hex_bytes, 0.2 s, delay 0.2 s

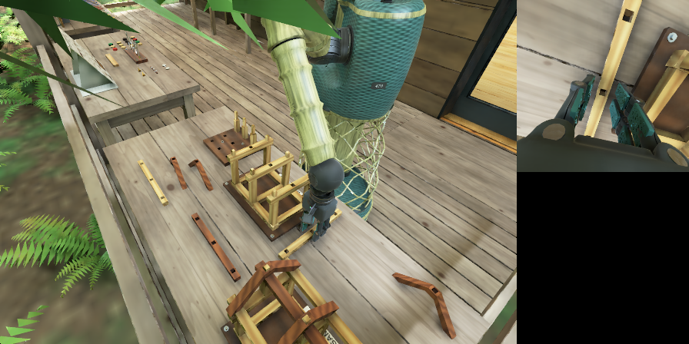R 169 707 489, 0 100 0, -62 0 78, 38. Base. Camera 743, 0 69 72, 100 0 0

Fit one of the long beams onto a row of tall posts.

7FB7FF80D800800800A92800800800
